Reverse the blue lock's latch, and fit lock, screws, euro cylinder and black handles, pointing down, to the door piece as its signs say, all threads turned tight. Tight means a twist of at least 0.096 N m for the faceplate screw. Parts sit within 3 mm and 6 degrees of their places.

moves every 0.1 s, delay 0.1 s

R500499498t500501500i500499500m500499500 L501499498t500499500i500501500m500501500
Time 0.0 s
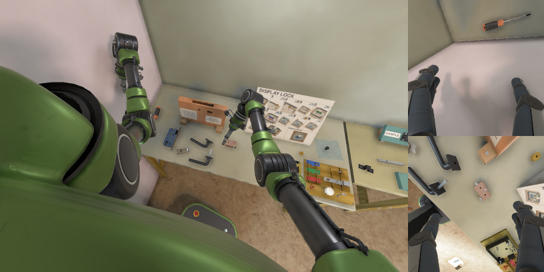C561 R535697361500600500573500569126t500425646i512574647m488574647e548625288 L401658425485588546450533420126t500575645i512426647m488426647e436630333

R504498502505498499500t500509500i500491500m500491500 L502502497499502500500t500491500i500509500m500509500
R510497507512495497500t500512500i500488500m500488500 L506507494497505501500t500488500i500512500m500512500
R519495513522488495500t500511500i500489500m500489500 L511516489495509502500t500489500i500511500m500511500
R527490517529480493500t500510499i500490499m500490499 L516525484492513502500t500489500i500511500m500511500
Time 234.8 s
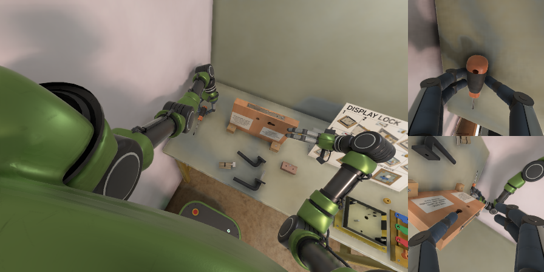C561 R584648332423541548444421477059t500461646i512539647m488537646e567650242 L495700403467593482591526467030t500524644i512476647m488477647e471624338

Rt500512500i500488500m500488500 Lt500518501i500484500m500480500
Rt500507500i500492500m500494500 Lt500525501i500478500m500475499
Rt500509498i500493499m500494499 Lt500535500i500475500m500475500
Rt500503500i500497500m500497500 Lt500535498
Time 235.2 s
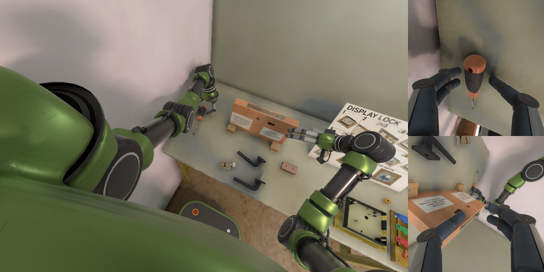C561 R584648332423541548443421477035t500474646i512526647m488526646e567650242 L495699403468593482591525467063t500537645i512458647m488456647e471624338

Rt500507498i500495499m500495499 Lt500533496i500490499m500492500
Rt500516495i500487497m500487497 Lt500528495
Rt500502500i500498500m500498500 Lt500521495
Rt500495502m500502501
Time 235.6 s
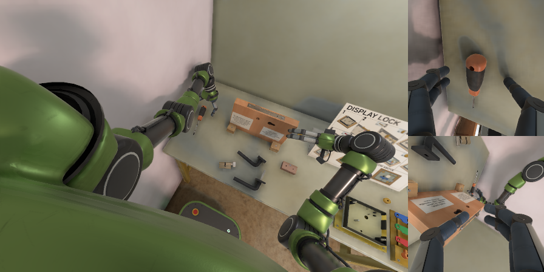C561 R584648332423541548443421477014t500486642i512518645m488517645e568650243 L495698404469593482591524467104t500565644i512445647m488444647e471623339

Lt500509498
Lt500504500
Lt500501501
Lt500498501
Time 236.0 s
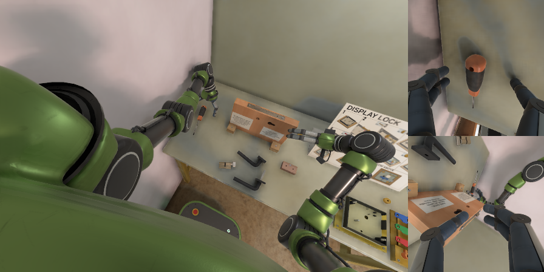C561 R584648332423541548443421477026t500478645i512521646m488521646e568650242 L495699404470594482592523467109t500571643i512444647m488444647e471623339

R499501499498502503500 L501502497t500496501
R498503498496506508500 L502495498t500494502
R496506497493513517500 L504486500t500493502
R493509495489519526500 L505475501t500492502
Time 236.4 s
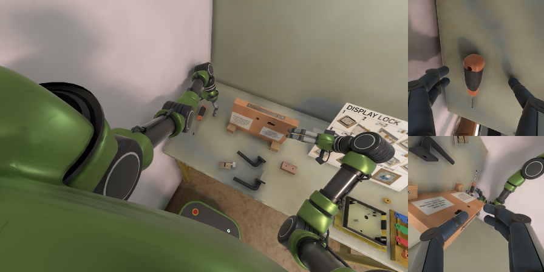C561 R583648332423537551448416482026t500477645i512521646m488521646e567650241 L496698403469593482591524467104t500565645i512444647m488444647e471624338

R491511493486523533500 L508468499502500501500t500492501
R491512492484525538500 L510466493504499500500
R492514492482526540500 L513471480506499498500
R492514493481525541500 L516478464507498496500
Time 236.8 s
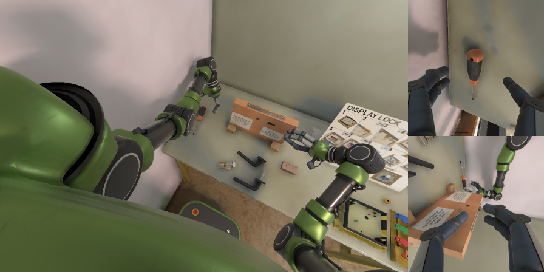C561 R581652330428517567483402506027t500477645i512521646m488521646e562653234 L499688402469594485591525468097t500558646i512444647m488444647e472628334

R493514492480524541500 L519487450507498494500t500499500
R493514491479522542500 L520493441507497493500
R493515490478521542500 L520497436506497493500
R493515490477520542500 L519500434504497493500
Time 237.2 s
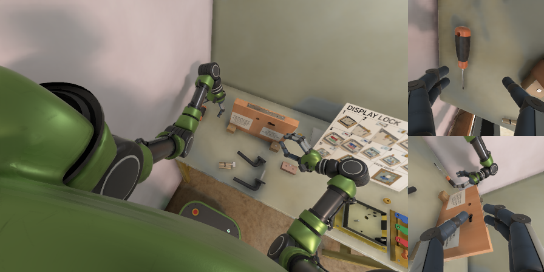C561 R579656328443503582532409526027t500477645i512521646m488521646e556654227 L505685386476597492594521473096t500557646i512444647m488444647e469641316

R493515489476519542500 L519502434503496493500
R493515489475517542500 L519504434503496493500
R493515488474515543500 L519504435503496493500
R494515487474513543500 L520504435503496493500
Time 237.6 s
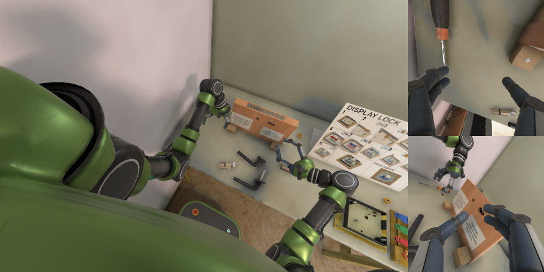C561 R577661326459503591574443535027t500477645i512521646m488521646e550655222 L511686365483599495596515477096t500557646i512444647m488444647e464650298

R494515486473512543500 L520504435503496493500
R494516485473511543500 L520505435502496493500
R493516484472509543500 L519505435502496493500
R493516484472508543500 L518504437502496493500
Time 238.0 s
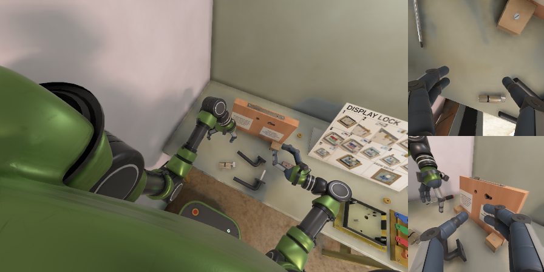C561 R576666322468513594594494533027t500477645i512521646m488521646e546655218 L518687345491600498598509482096t500557646i512444647m488444647e457654282

R494515483472506542500 L517504441502497493500
R494515483472505541500 L515503448502497494500
R495513485475503537500 L512502458501498495500
R495511488480502531500 L509502469
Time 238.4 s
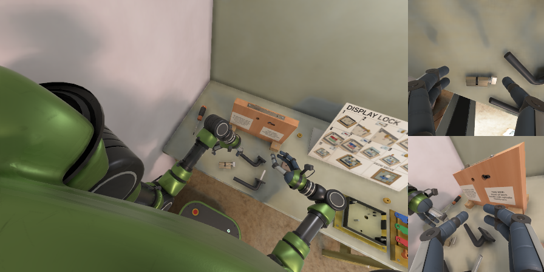C561 R574671317465525590587545521027t500477645i512521646m488521646e543655216 L523688328497600500599503485096t500557646i512444647m488444647e449655271

R496507491486502521500 L505501479500500497500
R498504495492501512500
L501500495500500499500
L500500498
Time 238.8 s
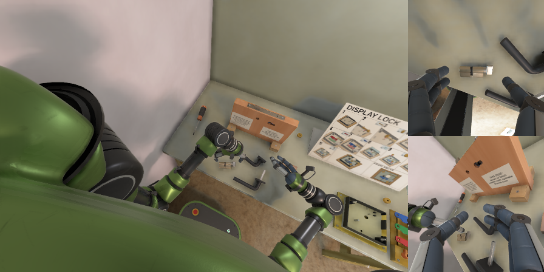C561 R573673315461529587577563514027t500477645i512521646m488521646e542655215 L524689323500600500599500485096t500557646i512444647m488444647e446655268

R499499499
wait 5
L500500499
hold
hold
L500509499
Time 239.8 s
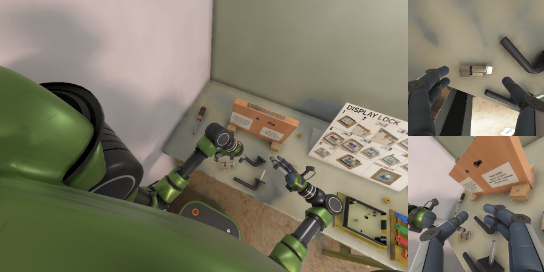C561 R573673315461529587576563514027t500477645i512521646m488521646e542655215 L525689323500600500599500486096t500557646i512444647m488444647e446655268

L499518499
L499526499500501500500
L499529500
L499528500
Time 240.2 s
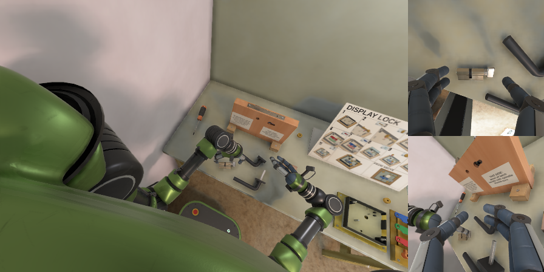C561 R573673315461529587576563514027t500477645i512521646m488521646e542655215 L525696323499600500599501485096t500557646i512444647m488444647e446655267

L499524500
L499516499
hold
hold
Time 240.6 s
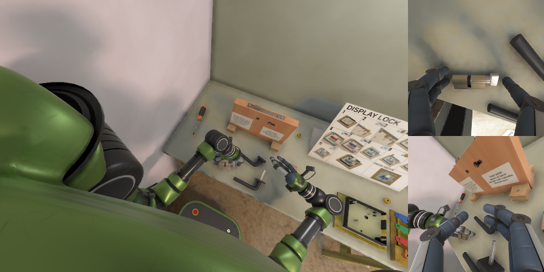C561 R573673315461529587576563514027t500477645i512521646m488521646e542655215 L524702323500600500599500485096t500557646i512444647m488444647e445655266

hold
Lt500490500m500498500
Lt500475499m500508500
Lt500467498m500521500
Lt500467495m500520500
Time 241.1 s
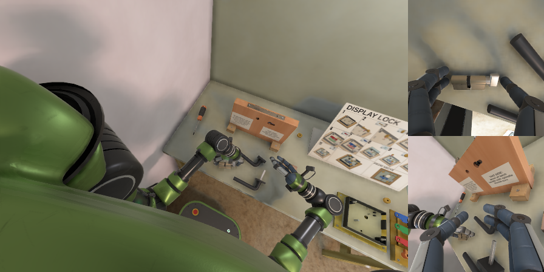C561 R573673315461529587576563514027t500477645i512521646m488521646e542655215 L525702323500600500599500485082t500544646i512444646m488446647e445655267

Lt500468492
Lt500469492
Lt500475493i500499500
L499501499t500484497i500498500m500529502
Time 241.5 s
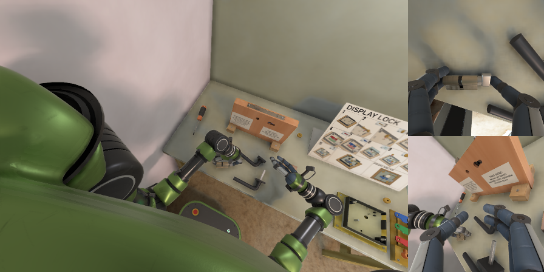C561 R573673315461529587576563514027t500477645i512521646m488521646e542655215 L525702323500600500599500485073t500530644i512445646m488436645e445655267

hold
hold
R497498498501500503500 L499491499t500514502
R494496497502500506500 L499480499t500522501i500499500
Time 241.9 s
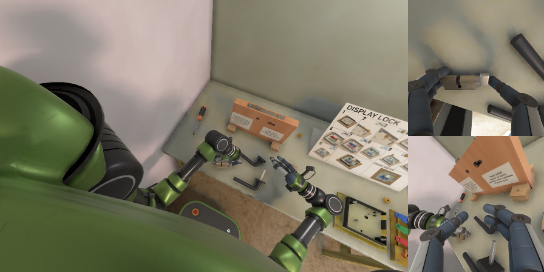C561 R573673315460528587576563514027t500477645i512521646m488521646e542655215 L525702323500600500599500485075t500533645i512444646m488438646e445655266

R491494495502500510500 L501468500500499499500t500526500
R488492493503499513500 L505459501500498497500t500513499
R485490491503499517500 L518456506499494489500t500499500m500508500
R484490492504499518500 L533455511498490480500t500498500m500508499
